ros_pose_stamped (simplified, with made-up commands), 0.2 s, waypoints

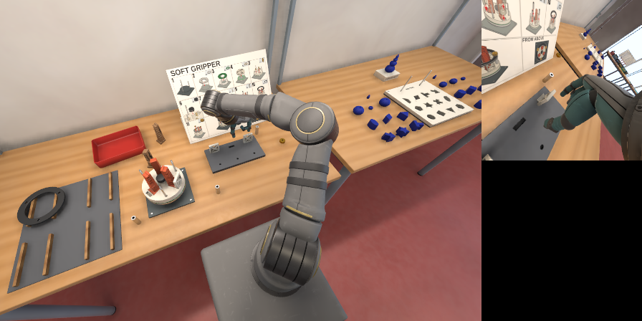R 524 -84 92, 0 0 -100, 12 -99 0, 36, tips 13 6 104, 13 72 105, 5 37 62. Base. Camera 8 131 662, 55 -22 -80, -38 -93 0
pose: {position: {x: 0.5245, y: -0.0837, z: 0.0920}, orientation: {x: -0.998, y: -0.060, z: -0.001, w: 0.001}}
gripper: {position: 0.0363}
thumb: {thumb_x: 0.0127, thumb_y: 0.0057, thumb_z: 0.1043}
index: {index_x: 0.0126, index_y: 0.0724, index_z: 0.1054}
middle: {middle_x: 0.0052, middle_y: 0.0369, middle_z: 0.0623}
base: {forward: 0.0000, left: 0.0000, turn_left: 0.000}

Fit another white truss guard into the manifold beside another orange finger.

pose: {position: {x: 0.5376, y: -0.1148, z: 0.0857}, orientation: {x: -1.000, y: -0.008, z: -0.001, w: 0.001}}
gripper: {position: 0.0369}
thumb: {thumb_x: 0.0127, thumb_y: 0.0049, thumb_z: 0.1043}
index: {index_x: 0.0126, index_y: 0.0726, index_z: 0.1054}
middle: {middle_x: 0.0052, middle_y: 0.0369, middle_z: 0.0617}
base: {forward: -0.0001, left: -0.0001, turn_left: 0.000}
